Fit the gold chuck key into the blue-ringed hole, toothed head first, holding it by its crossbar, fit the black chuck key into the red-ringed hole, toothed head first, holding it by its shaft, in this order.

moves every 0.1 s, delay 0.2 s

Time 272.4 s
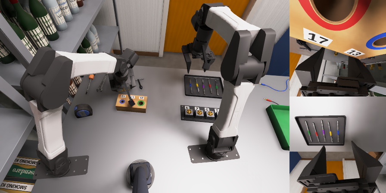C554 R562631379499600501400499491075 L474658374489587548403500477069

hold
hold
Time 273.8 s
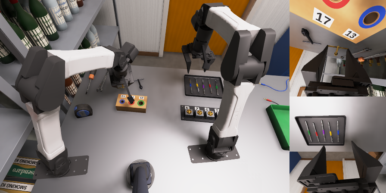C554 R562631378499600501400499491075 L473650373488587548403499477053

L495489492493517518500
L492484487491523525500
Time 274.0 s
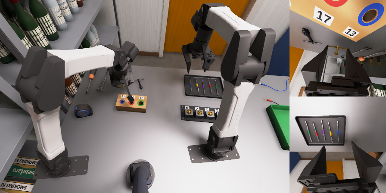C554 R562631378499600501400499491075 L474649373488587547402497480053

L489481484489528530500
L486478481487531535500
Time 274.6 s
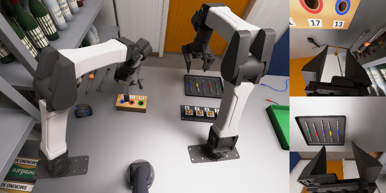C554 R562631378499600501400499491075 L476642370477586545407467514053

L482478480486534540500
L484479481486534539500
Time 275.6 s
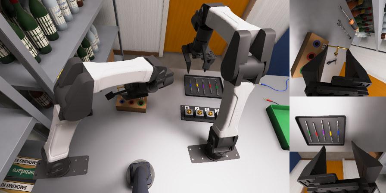C554 R562631378499600501400499491075 L472631354449567554498437577053

L505489495491536534500
L506491496491535534500
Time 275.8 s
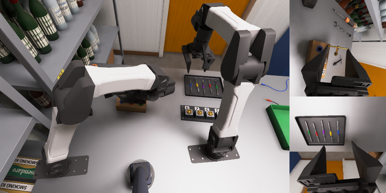C554 R562631379499600501400499491075 L472630352448563557516441579053

L507492497491535533500
L509495497491535533500
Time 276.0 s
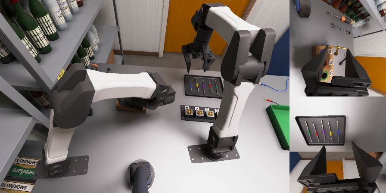C554 R562631378499600501400499491075 L472630350448558563538450578053

L510496498491534533500
L510498499492532531500
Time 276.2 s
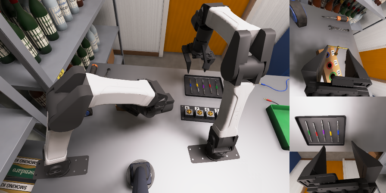C554 R562631378499600501400499491075 L472629348450553569561464571053

L510499501493528527500
L510499502495524522500
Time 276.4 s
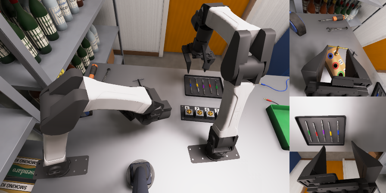C554 R562631379499600501400499491075 L473630348453550573572475564053

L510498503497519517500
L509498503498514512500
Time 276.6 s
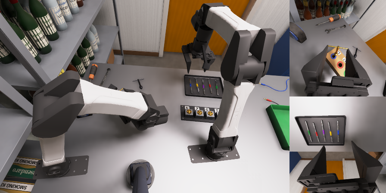C554 R562631378499600501400499491075 L473630347456548576582488555053

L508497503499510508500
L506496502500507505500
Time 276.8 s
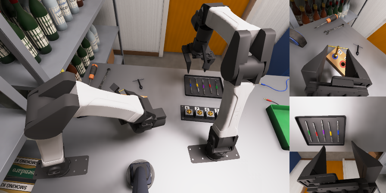C554 R562631379499600501400499491075 L474630347459546579588496548053

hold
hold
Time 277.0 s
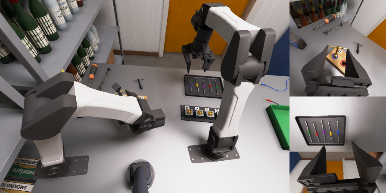C554 R562631378499600501400499491075 L474631347461546580590500544053

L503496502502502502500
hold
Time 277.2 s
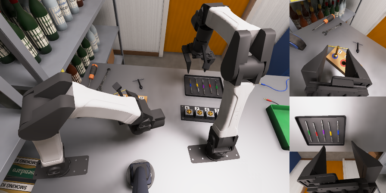C554 R562631379499600501400499491075 L475630347462546580590501543053

hold
L500501503504500503500
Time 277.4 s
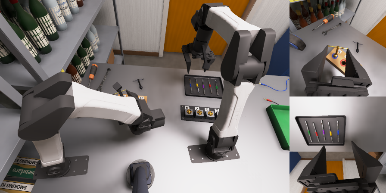C554 R562631379499600501400499491075 L475630347462546580591501542053

L499505505506500504500
L499508506508500505500
L500506505508500504500
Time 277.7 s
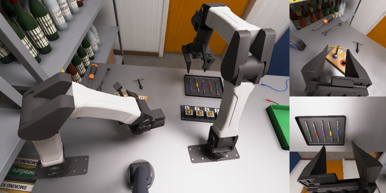C554 R562631379499600501400499491075 L475630347462545581591502542053

L501502505
L502499504
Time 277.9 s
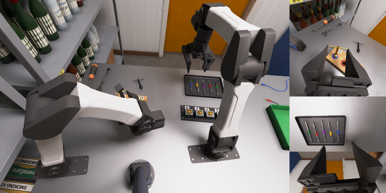C554 R562631379499600501400499491075 L474633348460542581591505542053

L501498503505500500500
hold
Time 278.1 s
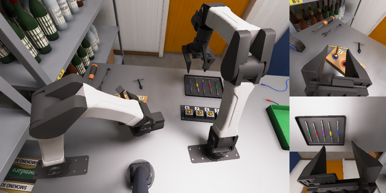C554 R562631379499600501400499491075 L475634348459540582590505542053

hold
hold
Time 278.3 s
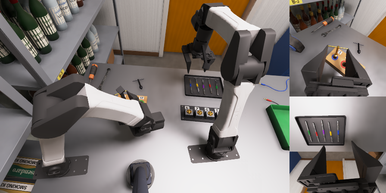C554 R562631379499600501400499491075 L475634349459539583590505542053

L500499501
L499502501502501501500
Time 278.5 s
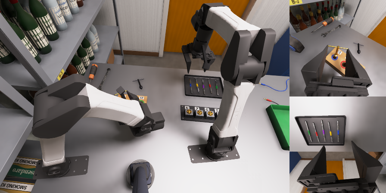C554 R562631379499600501400499491075 L475634349459538583590504542053

L499504501
L499505502
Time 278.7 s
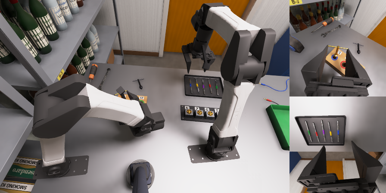C554 R562631379499600501400499491075 L475634349459538583590504542053

L501505502
L501506502
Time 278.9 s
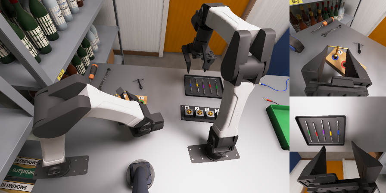C554 R562631379499600501400499491075 L474635349459538583590505542053

L502507501
L501508500
